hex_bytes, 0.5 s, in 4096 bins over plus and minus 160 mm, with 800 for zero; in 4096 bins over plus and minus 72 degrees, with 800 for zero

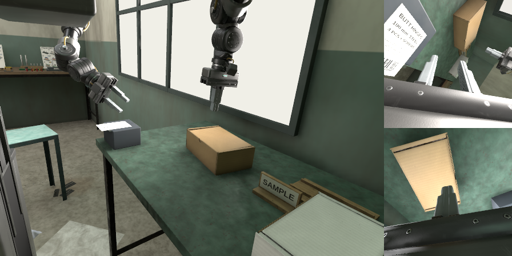R 84 173 721, -8 100 2, -90 -7 -43, 0. L -248 209 828, 80 54 -27, 55 -83 -4, 40. Base. Camera 372, 2 33 95, 100 -6 0

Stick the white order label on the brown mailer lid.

800800800800800800FFA5B24BD4C96F1895679A31800800800
